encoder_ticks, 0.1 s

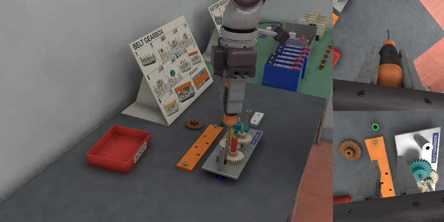R joints -18 40 26 88 2 25 -73, 452 -59 984, 0 1 -100, -100 0 0, 29. L joints 33 -6 34 105 0 48 -1, 323 356 1181, 0 -1 -100, -53 85 0, 30. Torso joints 858. Base. Camera 127 1055 1541, 38 -79 -47, -90 -45 2
1845,2500,2346,3054,2066,2335,1213,29,2419,1975,2439,3239,2051,2590,2038,30,858,0,0,2048

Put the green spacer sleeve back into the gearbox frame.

1903,2547,2347,3017,2054,2322,1165,29,2418,1975,2439,3238,2050,2591,2039,21,858,0,0,2048
